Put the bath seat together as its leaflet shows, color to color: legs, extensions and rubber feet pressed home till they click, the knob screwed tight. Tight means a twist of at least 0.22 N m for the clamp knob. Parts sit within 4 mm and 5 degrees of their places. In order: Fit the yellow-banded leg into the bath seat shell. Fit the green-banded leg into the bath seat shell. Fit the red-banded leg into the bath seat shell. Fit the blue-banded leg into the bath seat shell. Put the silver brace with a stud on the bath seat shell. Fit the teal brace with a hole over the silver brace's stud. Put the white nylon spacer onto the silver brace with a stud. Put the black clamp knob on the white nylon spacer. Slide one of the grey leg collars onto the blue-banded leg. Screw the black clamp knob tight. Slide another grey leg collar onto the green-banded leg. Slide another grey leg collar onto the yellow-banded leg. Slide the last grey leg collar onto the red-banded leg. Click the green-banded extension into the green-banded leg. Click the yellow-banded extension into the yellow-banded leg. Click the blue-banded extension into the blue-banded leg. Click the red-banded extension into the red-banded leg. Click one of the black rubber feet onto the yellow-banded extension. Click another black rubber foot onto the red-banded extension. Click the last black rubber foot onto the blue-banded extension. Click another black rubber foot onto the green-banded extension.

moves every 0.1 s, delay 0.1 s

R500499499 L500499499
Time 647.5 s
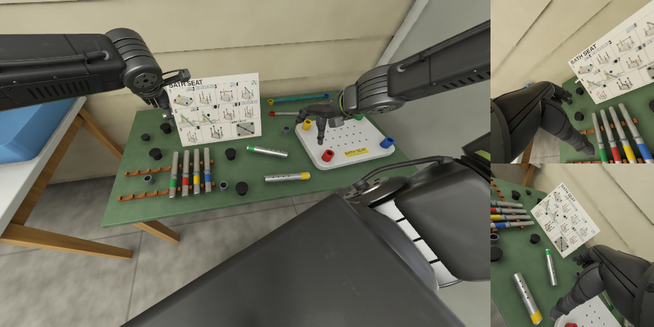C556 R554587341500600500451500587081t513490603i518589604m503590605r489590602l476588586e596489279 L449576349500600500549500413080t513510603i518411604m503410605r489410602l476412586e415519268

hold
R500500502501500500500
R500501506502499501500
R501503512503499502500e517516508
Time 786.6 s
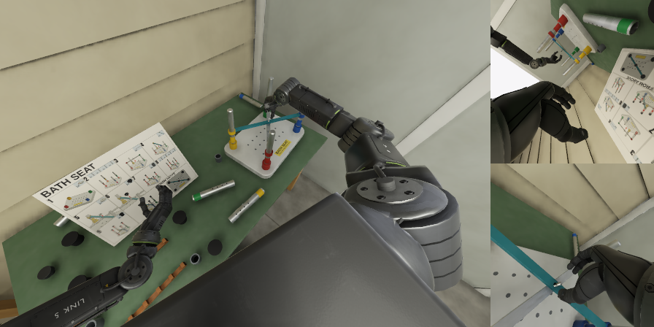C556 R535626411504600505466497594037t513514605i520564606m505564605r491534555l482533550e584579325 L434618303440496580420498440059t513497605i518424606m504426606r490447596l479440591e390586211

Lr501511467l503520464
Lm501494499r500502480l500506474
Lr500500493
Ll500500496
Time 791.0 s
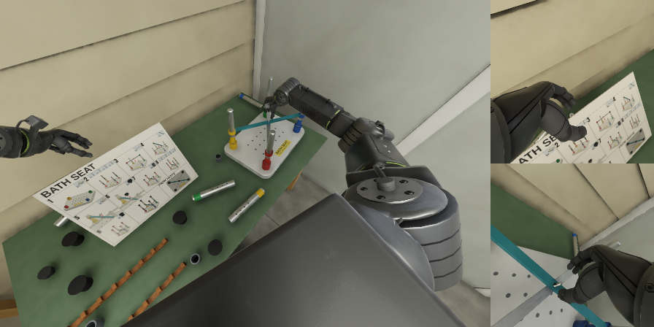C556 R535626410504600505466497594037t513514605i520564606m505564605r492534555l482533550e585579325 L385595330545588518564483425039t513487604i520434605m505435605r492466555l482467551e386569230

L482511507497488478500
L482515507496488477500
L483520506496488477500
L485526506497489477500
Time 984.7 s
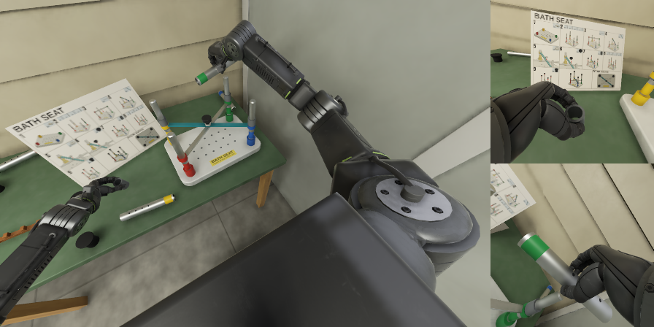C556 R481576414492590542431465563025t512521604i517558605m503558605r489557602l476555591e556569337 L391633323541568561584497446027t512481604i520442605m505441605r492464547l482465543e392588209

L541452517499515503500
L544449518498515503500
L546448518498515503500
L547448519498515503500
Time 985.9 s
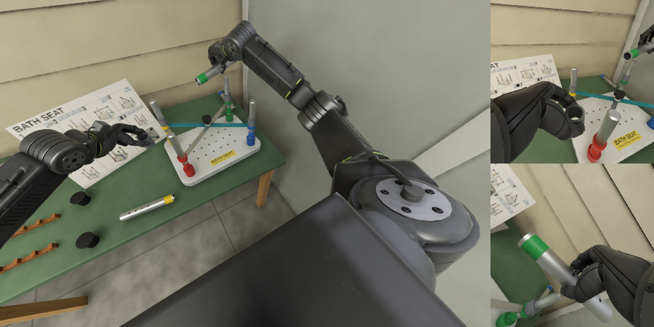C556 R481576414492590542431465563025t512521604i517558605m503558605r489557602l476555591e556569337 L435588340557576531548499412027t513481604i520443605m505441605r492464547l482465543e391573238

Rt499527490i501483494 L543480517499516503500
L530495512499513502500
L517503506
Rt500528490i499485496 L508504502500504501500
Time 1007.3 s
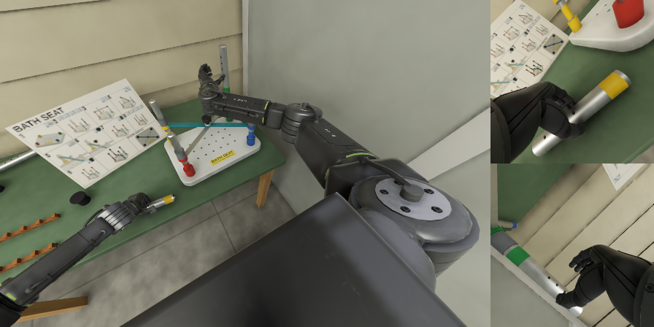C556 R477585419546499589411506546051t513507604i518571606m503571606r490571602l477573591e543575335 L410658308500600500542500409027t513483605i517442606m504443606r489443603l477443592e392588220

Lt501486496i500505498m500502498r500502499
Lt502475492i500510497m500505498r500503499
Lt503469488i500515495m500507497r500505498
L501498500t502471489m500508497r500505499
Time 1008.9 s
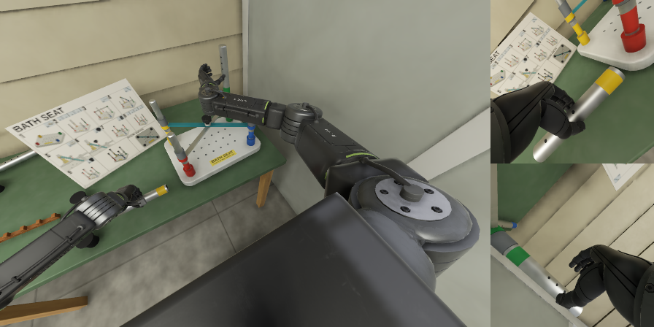C556 R477585419546499589411506546051t513507604i518571606m503571606r490571602l477573591e543575335 L410641308500600500542500409024t514479604i516442606m503443605r489444603l477447592e389581218

hold
hold
L498494509502503503500t498471489i501517494
L496487520505506506500
L494477533508510511500e500494519
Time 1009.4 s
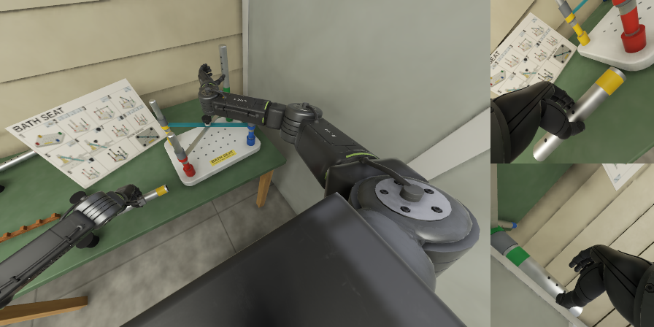C556 R477585419546499589411506546051t513507604i518571606m503571606r490571602l477573591e543575335 L410641309499600501541501409024t513480604i517443605m504443606r489443603l477447592e389581219

L493469542510513514500
L494462547511515517500
L494458548512515518500
L495455548512516519500
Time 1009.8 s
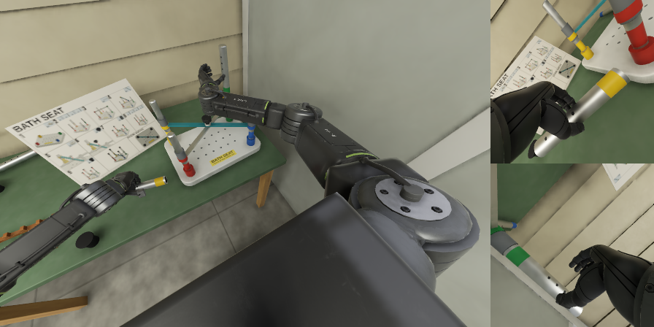C556 R477585419546499589411506546051t513507604i518571606m503571606r490571602l477573591e543575335 L407632322485598512527515405024t512480604i518443605m504443605r490443603l477447592e389579227

L496454546511515519500
L497453545511515520500
L498452544510515521500
L500452543510515521500e504483527
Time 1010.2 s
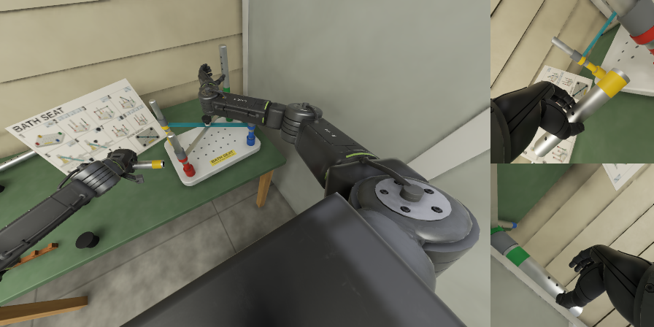C556 R477585419546499589411506546051t513507604i518571606m503571606r490571602l477573591e543575335 L405618337469591526507530405024t512480605i518443605m504443605r490443603l477447592e390575235

L500451541509514521500t501471489i499515495l500502500e504481527
L502452539509514521500e505480527
L503452538509514522500
L504452536509514523500m500508497r500506498l501500500
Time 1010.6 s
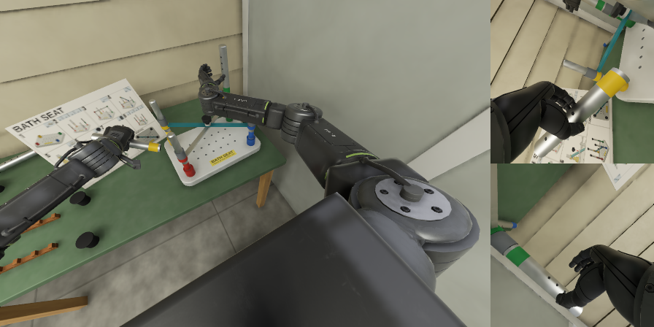C556 R477585419546499589411506546051t513507604i518571606m503571606r490571602l477573591e543575335 L404603350455580540485538409024t512480604i518443605m504443605r490443603l477448592e391569242

L506453535508513523500
L507453533508512523500
L508455532508512523500
L509456531507512524500
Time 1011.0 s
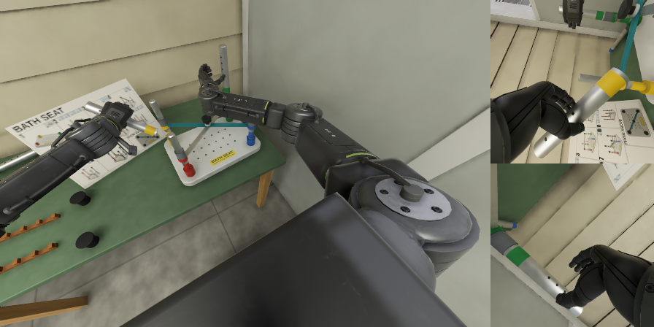C556 R477585418546499589411506546051t513507604i518571606m503571606r490571602l477573591e543575335 L405587363443561555461538416024t512480605i518443605m504443605r489443602l477447592e394564249

L510458529507512524500
L511459528507511524500e511479521
L512462526507511524500
L513464525506510524500
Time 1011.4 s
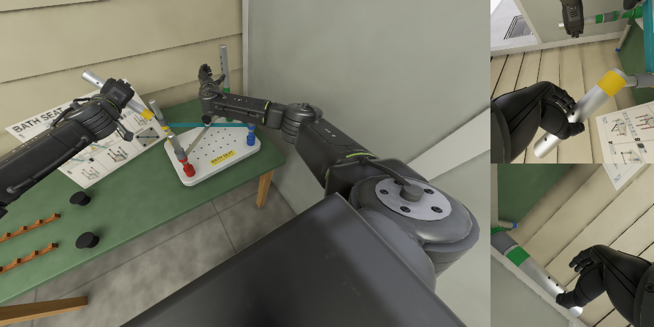C556 R477585418546499589411506546051t513507604i518571606m503571606r490571602l477573591e544575335 L408575372438544565444532424024t512480605i518443605m504443605r489443602l477447592e397558256

L513467524506510525500
L514471523506509525500t502470489l499501500
L515477521506509525500
L515484519505508524500
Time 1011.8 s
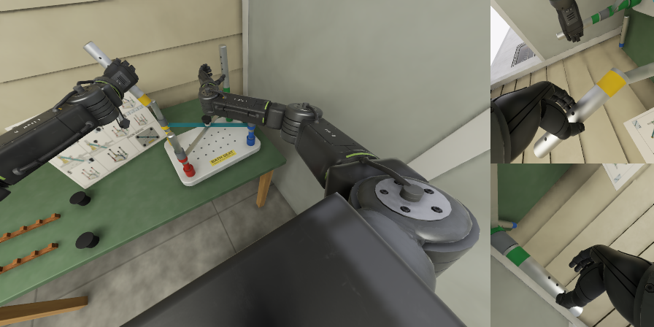C556 R477585418546499589411506546051t513507604i518571606m503571606r490571602l477573591e543575335 L412565380436523573429520432024t513480605i518443605m504443605r489444602l477447592e401553261

L515492517505508522500r501505498l500499500
L513501514504506519500
L511509511503505516500
L508512507502504512500
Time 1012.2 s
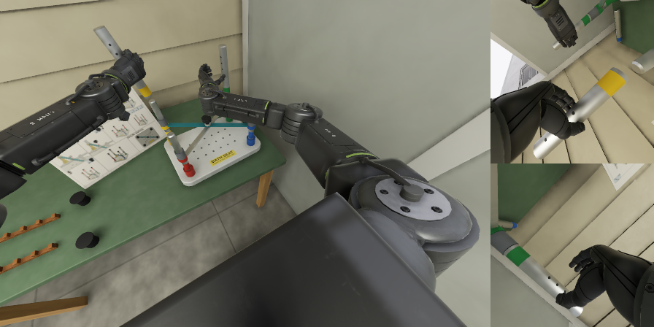C556 R477585418546499589411506546051t513507604i518571606m503571606r490571602l477573591e543575335 L416562386439505579421506439024t513480605i518443605m504443605r490444602l477447592e404555265

L505512504502503508500
L504509501501502505500
Lr500504499l500501500
L501501499
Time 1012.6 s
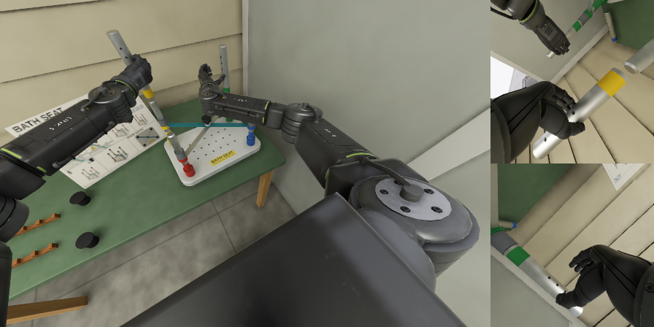C556 R477585418546499589411506546051t513507604i518571606m503571606r490571602l477573591e544575335 L418566388441498581419499441024t513480605i518443605m504443605r490444602l477447592e406559266

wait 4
L500498498
hold
hold
L500498498
hold
hold
L500501498499500502500
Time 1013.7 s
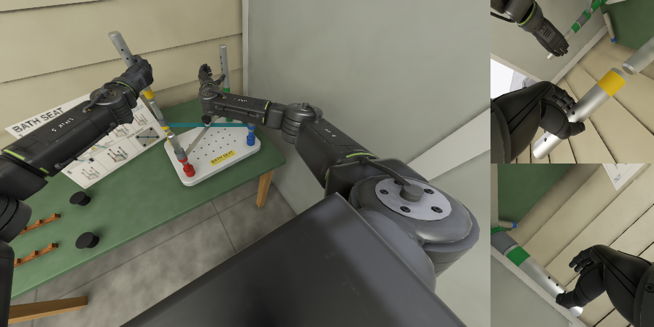C556 R477585418546499589411506546051t513507604i518571606m503571606r490571602l477573591e544575335 L418566388441498581419499441024t513480605i518443605m504443605r489444602l477447592e406559266

L500503498498500503500
L500506498
L501509498499500502500
L501511499
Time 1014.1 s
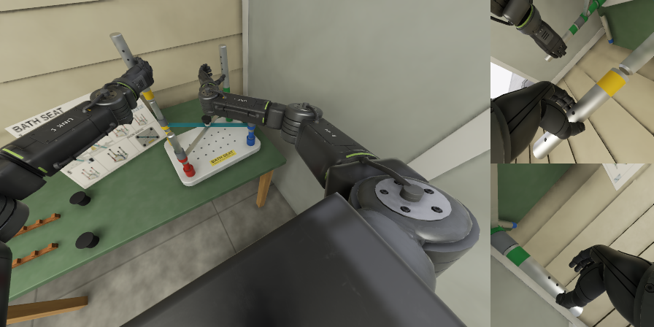C556 R477585418546499589411506546051t513507604i518571606m503571606r490571602l477573591e543575335 L418567387441497581419496441024t513480605i518443605m504443605r489444602l477447592e406558266

L501511499
hold
hold
L500501498
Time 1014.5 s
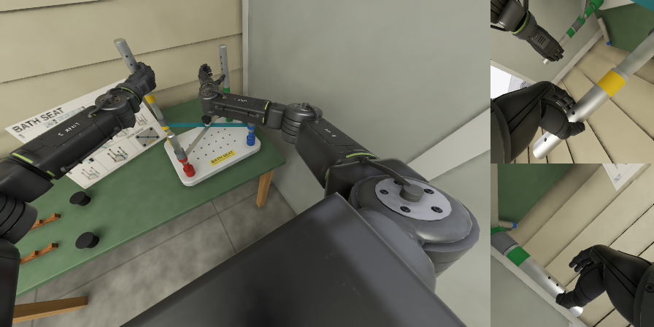C556 R477585418546499589411506546051t513507604i518571606m503571606r490571602l477573591e544575335 L418570388441497581419495441024t513480605i518443605m504443605r489444602l477447592e406561266

hold
hold
hold
L500509499t501466486i499518494m500509497r501505499l501501499
L500519499t502463483i499520493m500510496
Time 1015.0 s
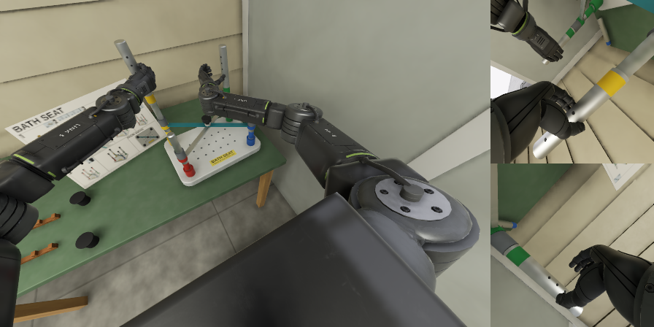C556 R477585418546499589411506546051t513507604i518571606m503571606r490571602l477573591e544575335 L418571387441497581419495441024t513480605i518443605m504443605r489444602l477447592e406561266

L501529498t502462482
L500534498r501506498
L501536498
L501534498e513530500
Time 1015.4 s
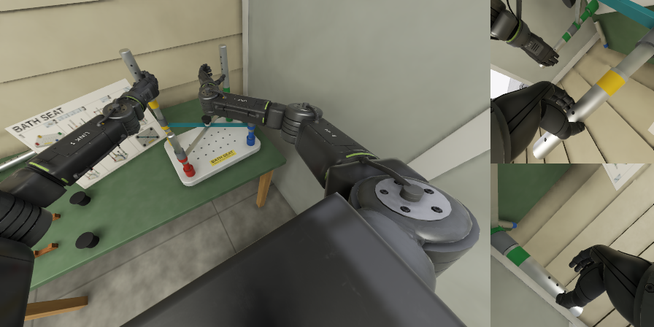C556 R477585418546499589411506546051t513507604i518571606m503571606r490571602l477573591e543575335 L418579388441497581419495441024t513480604i517443605m503443605r490444602l478447591e409570266

L501528498
L500521498
L501515499
L500513498
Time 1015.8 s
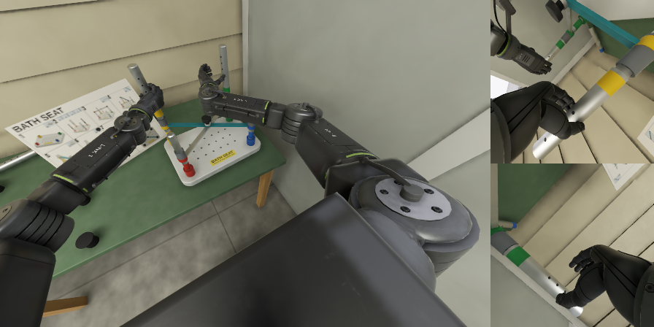C556 R477585418546499589411506546051t513507604i518571606m503571606r490571602l477573591e544575335 L418588387441497581419495441024t513480604i517443605m503443605r490444602l478447591e412577265

L500511498
L500513498
L500513499
hold
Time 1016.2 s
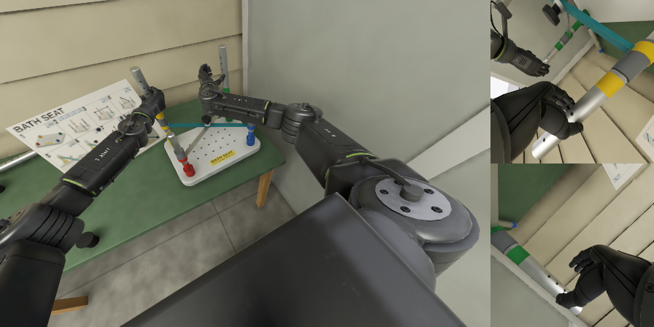C556 R477585419546499589411506546051t513507604i518571606m503571606r490571602l477573591e543575336 L417590388441496581419496441024t509479604i517443605m503443605r490443602l477447591e413580266

Lt509463482i500521492m501511496r500505499l500501500
hold
hold
L501508498
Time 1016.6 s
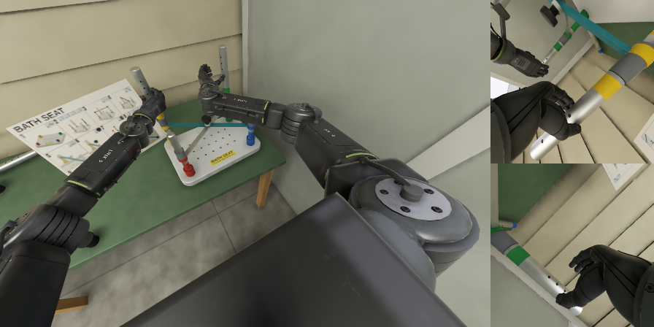C556 R477585419546499589411506546051t513507604i518571606m503571606r490571602l477573591e543575336 L417591388441496581419496441024t506479604i516443605m503443605r490443602l476447591e414580266

L501509498
hold
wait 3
L501504498
L501500498
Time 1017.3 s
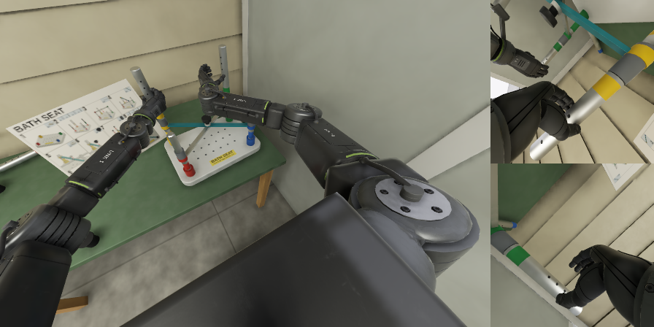C556 R477585419546499589411506546051t513507604i518571606m503571606r490571602l477573591e543575336 L417591388441496581419496441024t505479604i516443605m503443605r490442602l476447591e414581266

L501497498
L501495498
L501495498
hold
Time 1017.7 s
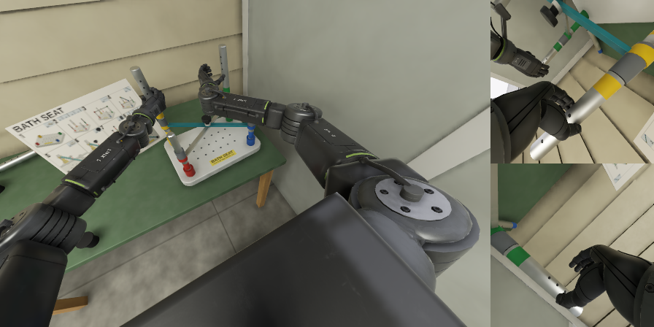C556 R477585419546499589411506546051t513507604i518571606m503571606r490571602l477573591e543575335 L418590388441497581419495441024t508479604i517443605m504443605r490443602l477447591e413578265

L501496498
hold
hold
Lt503480494i500511497m500506498r500503499
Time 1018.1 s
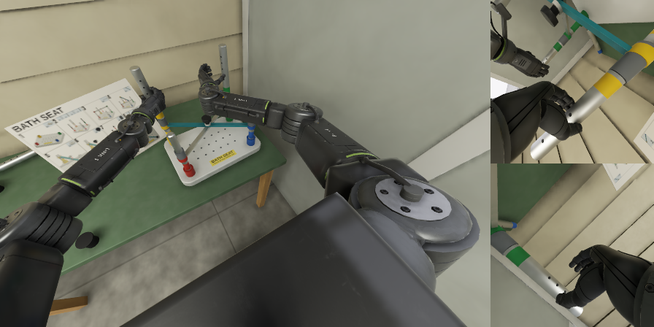C556 R477585418546499589411506546051t513507604i518571606m503571606r490571602l477573591e544574335 L418590387441497581419495441024t509480604i518443605m504443605r490443602l478447591e412578265

Lt499500500i499500500m500501500r500501500l499500500
Lt500501500i500499500m500499500r500499500l500499500
Lt500501500i500498500m500498500r500498500l500498500
Lt500501500i500498500m500497500r500497500l500497500
Lt499501500i500497500m500497500r500497500l500496500
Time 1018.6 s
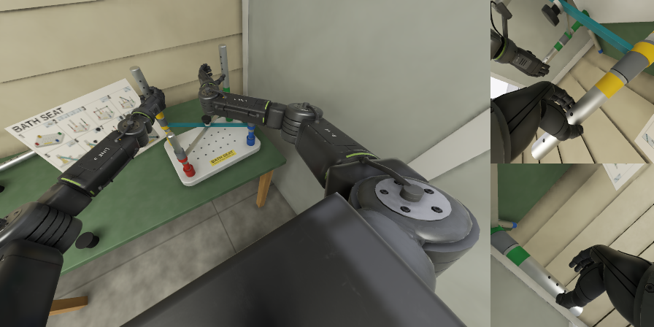C556 R477585418546499589411506546051t513507604i518571606m503571606r490571602l477573591e544575335 L418589388441497581419495441030t509483604i518440606m504440606r490441602l478445591e412578265

Lt501508500i500493500m500492500r500492500l500488500
Lt503511500i500488500m500488500r500488500l499483500
Lt503509500i500491500m500491500r500491500
Lt503504500l500493500
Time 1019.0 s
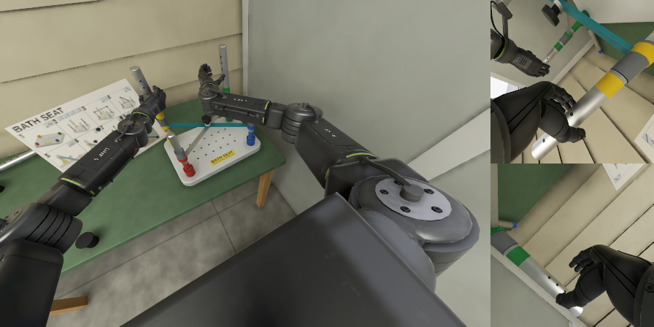C556 R477585418546499589411506546051t513507604i518571606m503571606r490571602l477573591e543575335 L418590388441497581419495441049t511492604i517430606m504429606r490430603l477429592e412578265

Ll500498500
hold
R500496497500499502500 L504498493
R500491493498497504500 L511498484
R500480486496493508500 L518495474
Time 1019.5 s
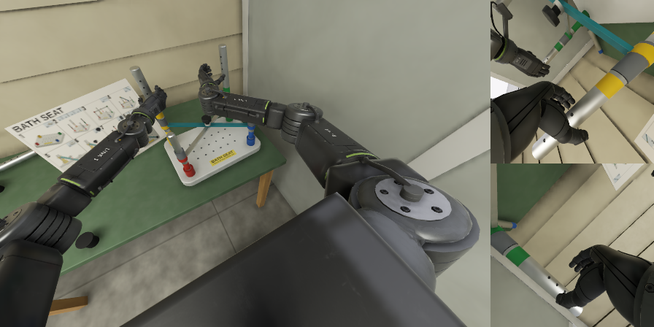C556 R477584418545500589411505545051t513507604i518571606m503571606r490571602l477573591e544574335 L419590386441497581419495441051t512493604i517429606m504429606r490429602l477427592e411578264

R500467478494489512500 L523491467
R501454470493487515500 L518486462
R501446465493486517500e535482504 L506480459
R501441461492485518500 L490477454
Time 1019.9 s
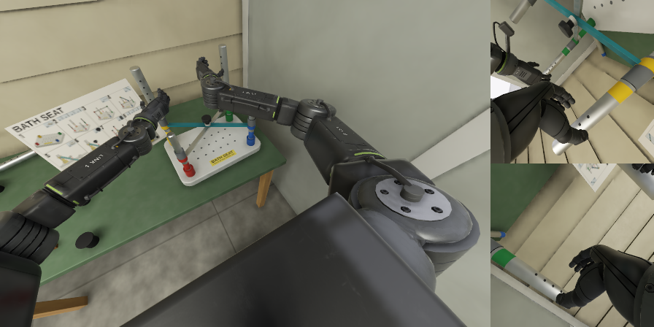C556 R476574411533512594406495534051t513507604i518571606m503571606r490571602l477573591e554571336 L424586376441497581419495441051t512493604i517429606m504429606r490429602l477427592e403575258

R500438460492485518500 L475476449e462478458
R499437458492485518500 L464477444
R499436458492485518500 L459477441
R500436458492485518500 L460480443
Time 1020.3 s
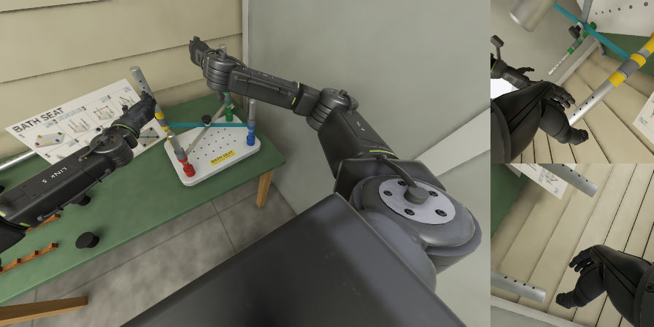C556 R475556399515525596404479520051t513507604i518571606m503571606r490571602l477573591e562565337 L416579360441497581419495441051t512493604i517429606m504429606r490429602l477427592e391568244

R501436458492484518500 L464482450
R501437459492484518500e516478500 L474486463
R501437459492484518500 L484491478
R501438460491485518500
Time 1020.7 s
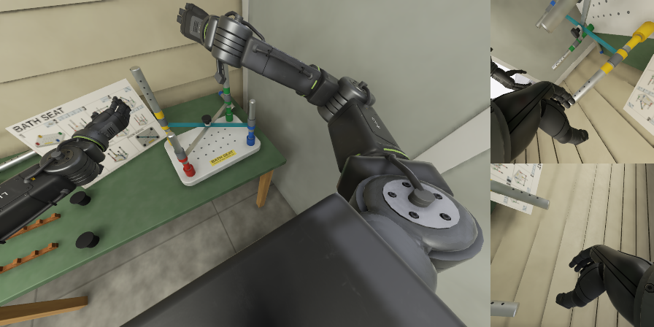C556 R475537387493534594408462507051t513507604i518571606m503571606r490571602l477573591e568558337 L406575347441497581419495441051t512493604i517429606m504429606r490429602l477427592e385565230

R501439460491485518500 L497498496
R501441462491485518500
R501444464492485518500
R501453470493486516500
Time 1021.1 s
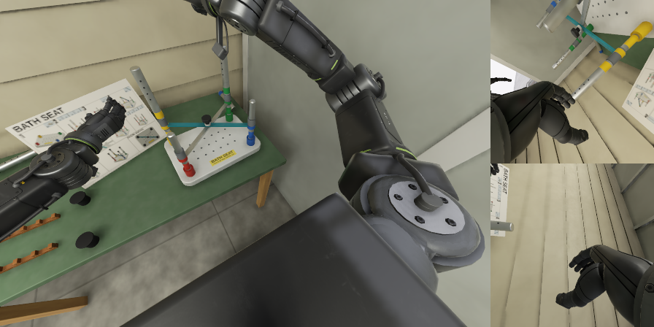C556 R474519375472539588416446498051t513507604i518571606m503571606r490571602l477573591e569553337 L406574347441497581419495441051t512493604i517429606m504429606r490429602l477427592e385564229

R501466478494488513500
R501479486496491510500
hold
hold
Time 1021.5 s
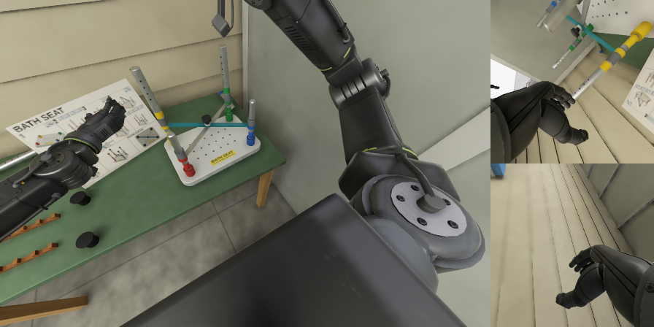C556 R474510369458540582424436492051t513507604i518571606m503571606r490571602l477573591e570551337 L405574347441497581419495441051t512493604i517429606m504429606r490429602l477427592e385564229

hold
hold
hold
B504499501
B510497503
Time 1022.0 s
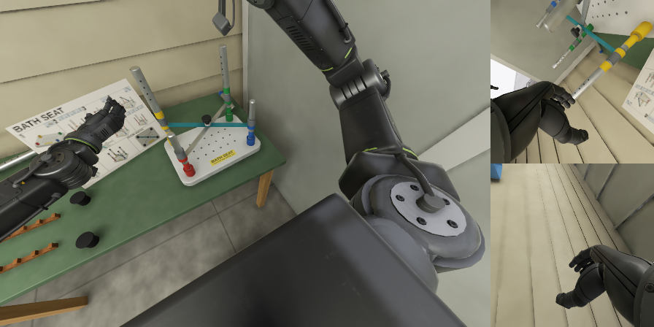C556 R474510369457539581425435492051t513507604i518571606m503571606r490571602l477573591e570552338 L405574347441497581419495441051t512493604i517429606m504429606r490429602l477427592e385564229

B518495506
B525492508
B533490510
B539489512
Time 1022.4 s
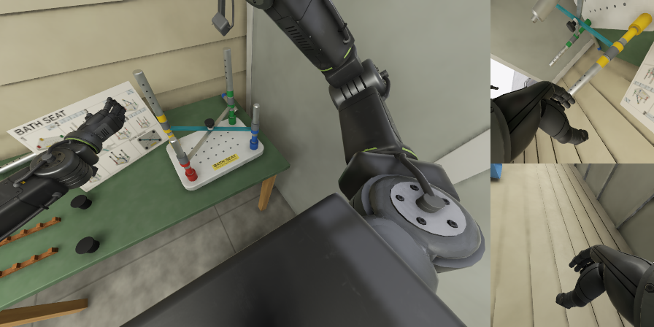C556 R473510369457540581425435492051t513507604i518571606m503571606r490571602l477573591e570552338 L405574347441497581419495441051t512493604i517429606m504429606r490429602l477427592e385565229

B545488514
B549486515
B554484516
B557484517
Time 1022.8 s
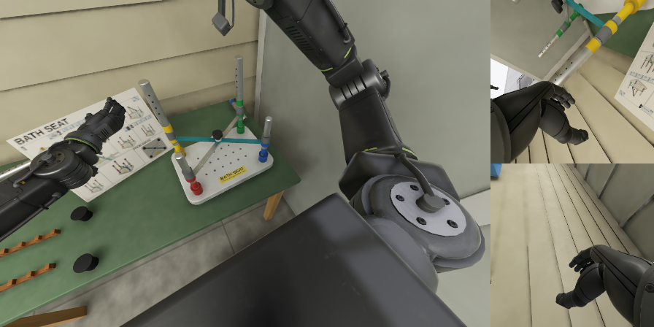C556 R473510369457540581424435492051t513507604i518571606m503571606r490571602l477573591e570552338 L405574347441497581419495441051t512493604i517429606m504429606r490429602l477427592e385564229

B559483518
B560483519
B560483519
B560484518
